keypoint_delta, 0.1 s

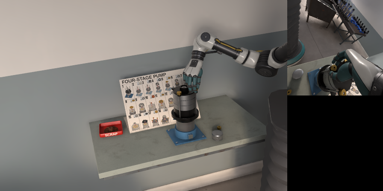R 197 600 1309, 0 100 0, -56 0 -83, 27, tips 15 26 124, 24 68 125, 6 68 125, -9 40 66, -21 39 60. Base. Camera 880, -4 43 90, 100 9 0

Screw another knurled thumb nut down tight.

R498500500488499500512499497t500500500i500501500m500501500r500499499l500500499 B500500500
